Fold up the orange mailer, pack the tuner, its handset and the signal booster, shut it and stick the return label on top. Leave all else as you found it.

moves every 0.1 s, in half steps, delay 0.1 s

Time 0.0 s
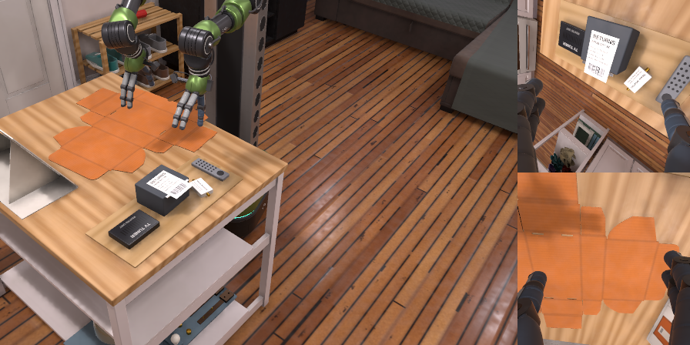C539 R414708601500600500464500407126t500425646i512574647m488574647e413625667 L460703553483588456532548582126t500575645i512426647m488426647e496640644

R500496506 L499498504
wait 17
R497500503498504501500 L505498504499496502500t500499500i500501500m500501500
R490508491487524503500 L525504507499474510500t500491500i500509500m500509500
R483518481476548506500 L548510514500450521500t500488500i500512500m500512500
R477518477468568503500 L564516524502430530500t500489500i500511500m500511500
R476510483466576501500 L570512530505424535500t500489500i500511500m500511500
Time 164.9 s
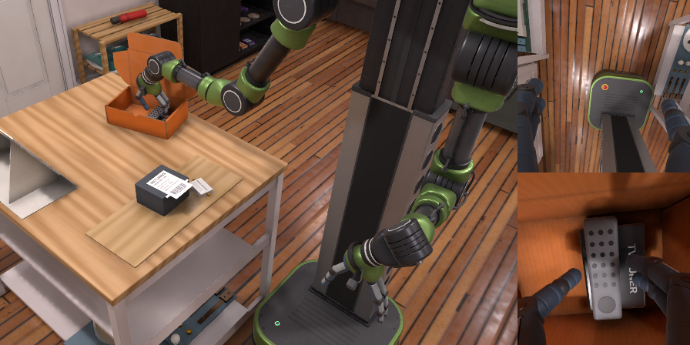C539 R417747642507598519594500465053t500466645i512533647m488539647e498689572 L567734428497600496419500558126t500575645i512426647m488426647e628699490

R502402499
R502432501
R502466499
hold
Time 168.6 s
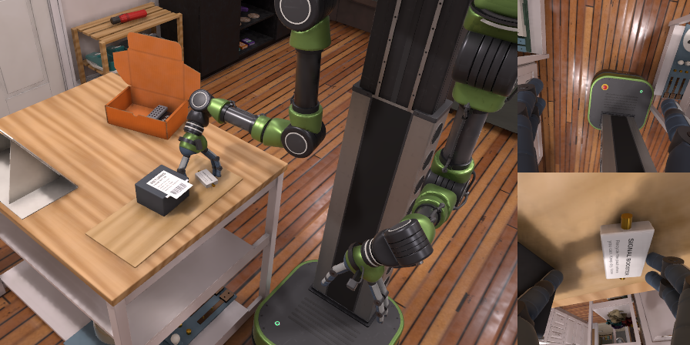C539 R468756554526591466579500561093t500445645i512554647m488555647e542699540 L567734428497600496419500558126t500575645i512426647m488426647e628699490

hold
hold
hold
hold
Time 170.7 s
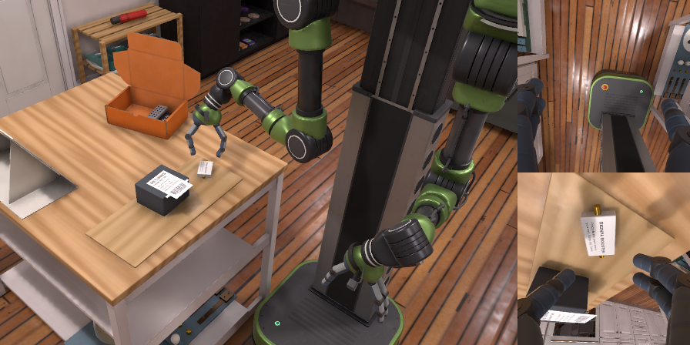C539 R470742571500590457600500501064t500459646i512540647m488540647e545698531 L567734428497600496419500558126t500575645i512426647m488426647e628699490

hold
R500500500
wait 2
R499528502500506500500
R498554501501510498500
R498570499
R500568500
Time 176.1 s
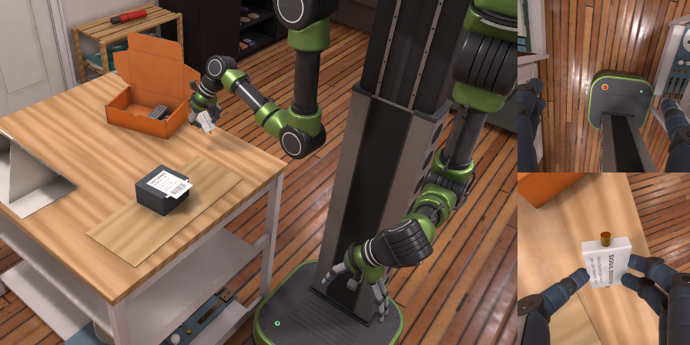C539 R466735607499591541576474560037t500476644i512533646m488527647e541699537 L567734428497600496419500558126t500575645i512426647m488426647e628699490

R461458566556434487500
R455458562554434484500
R448460558555434482500
R446462553553434480500
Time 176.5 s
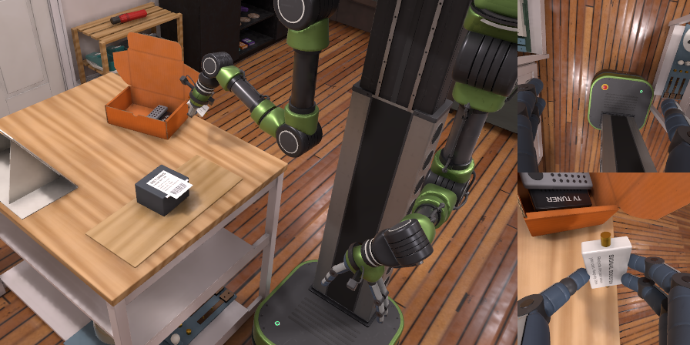C539 R459728619484575565547448571037t500476644i512533646m488527647e538700540 L567734428497600496419500558126t500575645i512426647m488426647e628699490

R441464548552434479500
R438464543548434476500
R430472541547432474500
R422482540547432472500
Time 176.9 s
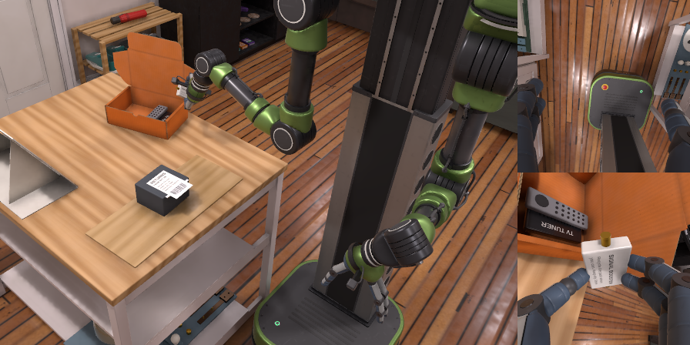C539 R449721628465556575513424563037t500476644i512533646m488527647e534700544 L567734428497600496419500558126t500575645i512426647m488426647e628699490

R416492541546432469500
R414498538545434467500
R416502532543434464500
R417506529542434462500
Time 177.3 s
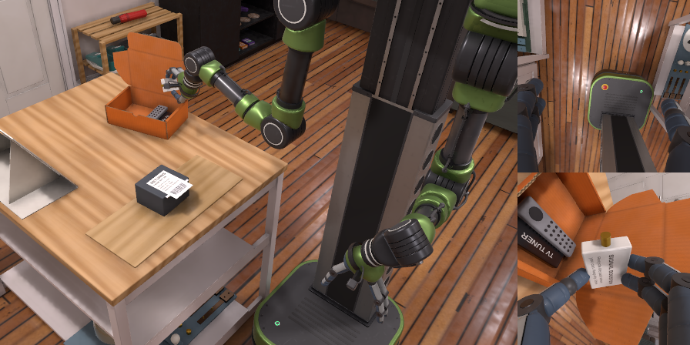C539 R435719635445544570478411539037t500476644i512533646m488527647e527700550 L567734428497600496419500558126t500575645i512426647m488426647e628699490

R418510527539434459500t500510498i500492498
R418514525537434458500
R421520523535434456500
R426522521535434456500
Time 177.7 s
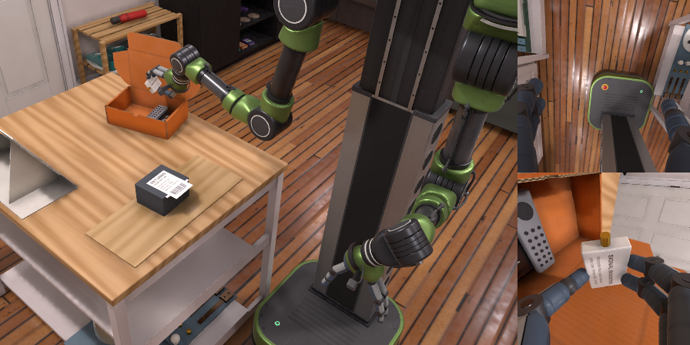C539 R420721639430544556449414504037t500475645i512533646m488526647e517698557 L567734428497600496419500558126t500575645i512426647m488426647e628699490

R434524519534434453500
R441522519533436451500
R447522518531438450500
R454522516531438449500
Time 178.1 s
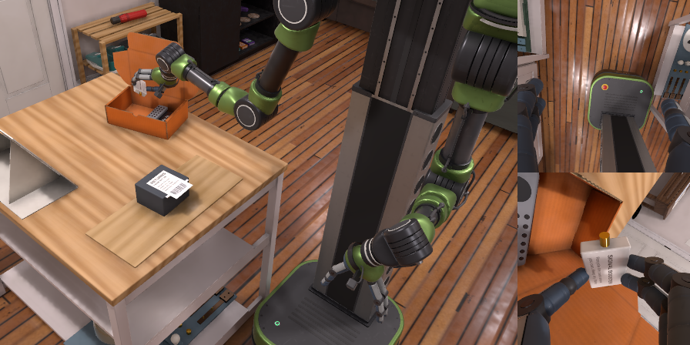C539 R408725642425554538434433465037t500475645i512532646m488526646e507694564 L567734428497600496419500558126t500575645i512426647m488426647e628699490

R462522516529438448500
R468518518530438446500
R476514520528440446500
R481512522526440443500
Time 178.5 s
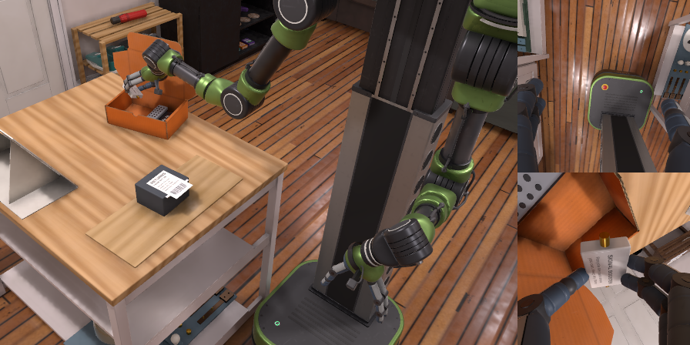C539 R400730645433571523437463432037t500475645i512532646m488526646e497689571 L567734428497600496419500558126t500575645i512426647m488426647e628699490

R489508524525442442500
R493504525524446444500
R497500518518462459500
hold
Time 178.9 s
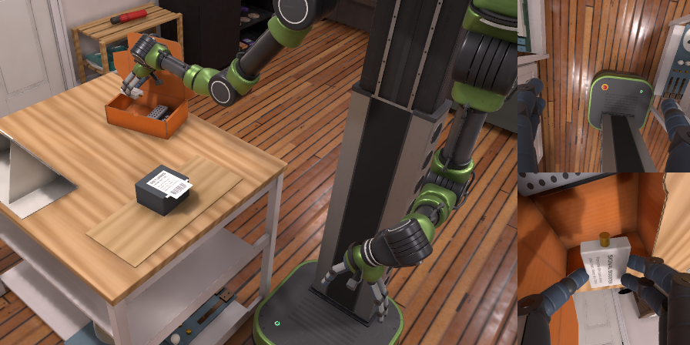C539 R398732649454587515457492410037t500475645i512532646m488526646e487682576 L567734428497600496419500558126t500575645i512426647m488426647e628699490

hold
hold
hold
hold
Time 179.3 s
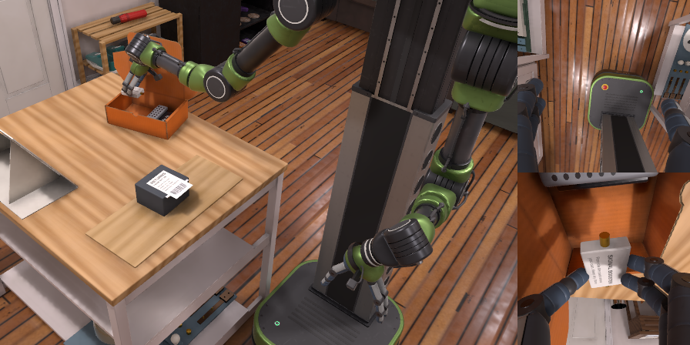C539 R398733650461591515465500406037t500475645i512532646m488526646e485680577 L567734428497600496419500558126t500575645i512426647m488426647e628699490

R504524501
R504550499501498502500
R504574499
R504584499
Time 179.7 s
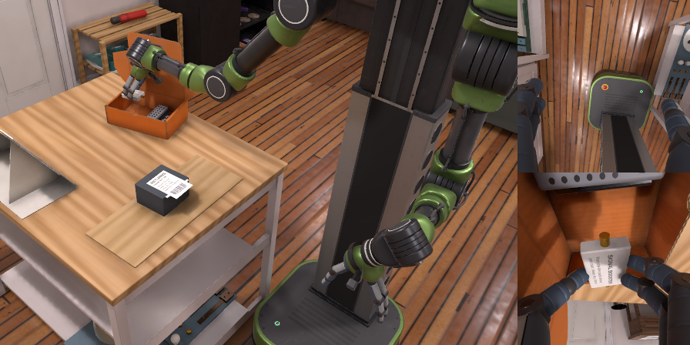C539 R398738650461591515465500406037t500475645i512532646m488526646e485680577 L567734428497600496419500558126t500575645i512426647m488426647e628699490

R502584499
R504580499
R505560497
R507540498
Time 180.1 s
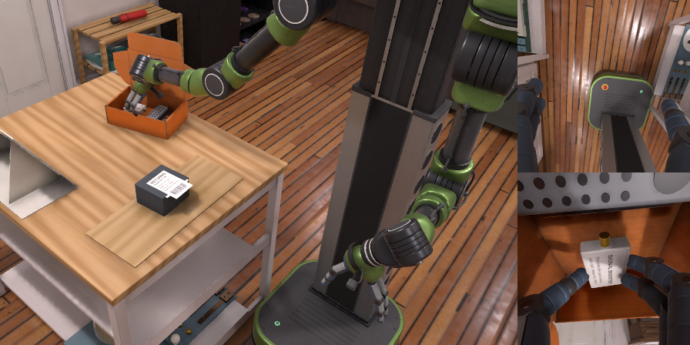C539 R398752650460590515466500406037t500475645i512532646m488526646e484679578 L567734428497600496419500558126t500575645i512426647m488426647e628699490

R509522498
R511518497t500507498i500496499m500490497
hold
hold
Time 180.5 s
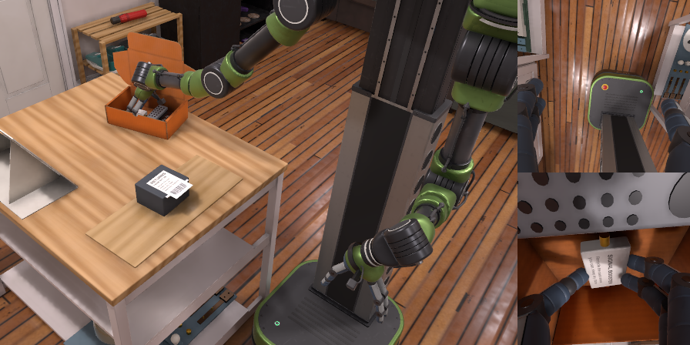C539 R399757650460590515466500406038t500475645i512533646m488526646e483678579 L567734428497600496419500558126t500575645i512426647m488426647e628699490

Rt500509498i500494499m500489497
Rt500511498m500488497
Rt500511497i500493499
hold
R502498501500500500500
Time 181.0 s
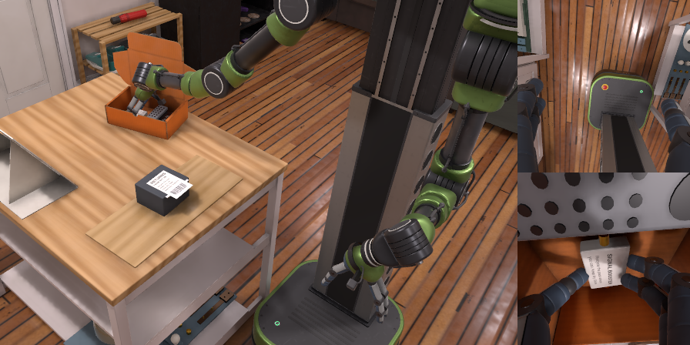C539 R399757650459590515466500406038t500475645i512532646m488526646e483678579 L567734428497600496419500558126t500575645i512426647m488426647e628699490

hold
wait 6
Rt500507498i500495499m500491498
Rt500502500i500499500m500497500
Rt500499500i500501500m500501500
